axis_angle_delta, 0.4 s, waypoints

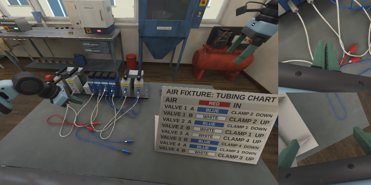R 621 -363 1190, 6 17 -98, 95 -31 0, 110. L 487 349 968, 36 -36 -86, -71 -70 -1, 3. Base. Head 5 44. Camera 169 7 1369, 72 6 -69, 9 -100 0

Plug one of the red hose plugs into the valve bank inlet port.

right position: 0.0 0.0 0.0
left position: -5.0 -7.2 -2.4; rotation: 0.00 0.03 -1.00 27.2; gripper: 0.7
base: -0.1 0.0 0.0
head: 0.1 -0.1
